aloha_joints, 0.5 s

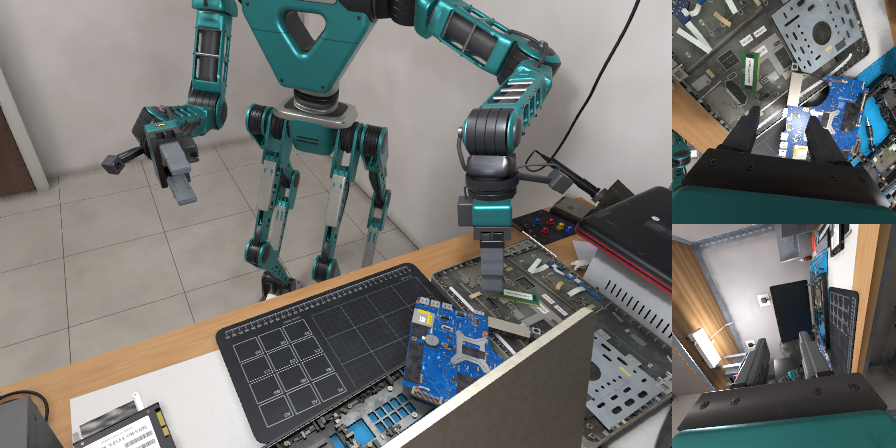R joints 23 -2 -13 89 -115 39 36, 601 6 926, 68 73 1, 0 1 -100, 43. L joints 66 59 -63 75 -120 86 105, 539 479 847, 17 24 -95, 98 1 18, 65. Torso joints 134. Camera 1094 399 1319, -75 -23 -62, -31 95 4
[1.146, 1.021, -1.098, 1.305, -2.087, 1.496, 1.838, 0.69, 0.405, -0.029, -0.225, 1.557, -2.013, 0.674, 0.635, 0.46, 0.134]

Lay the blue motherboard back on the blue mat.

[1.109, 1.216, -1.010, 1.638, -1.971, 1.475, 1.949, 0.73, 0.405, -0.029, -0.225, 1.558, -2.016, 0.674, 0.637, 0.46, 0.134]
